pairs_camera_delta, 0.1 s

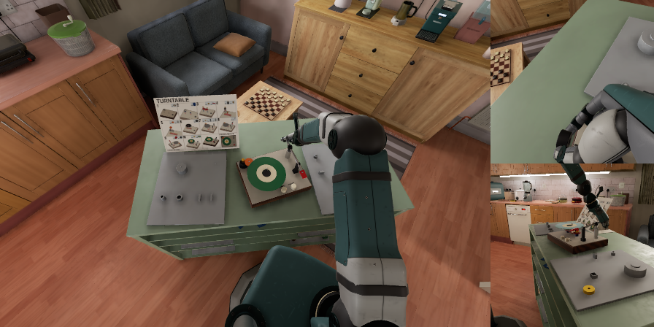R 197 -115 991, -59 1 81, 81 5 59, 9, tips 15 30 124, 15 64 125, 6 45 63. Base. Head 32 58. Camera 903, 0 -53 -85

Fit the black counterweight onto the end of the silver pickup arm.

position x=+0 y=+2 z=+1 rotation rx=+0.0 ry=+0.0 rz=-0.2 grip=-9 thumb thumb_x=+1 thumb_y=+7 thumb_z=-2 index index_x=+2 index_y=-8 index_z=-2 middle middle_x=+0 middle_y=+0 middle_z=+0 | head pan=+0.2 tilt=+0.0
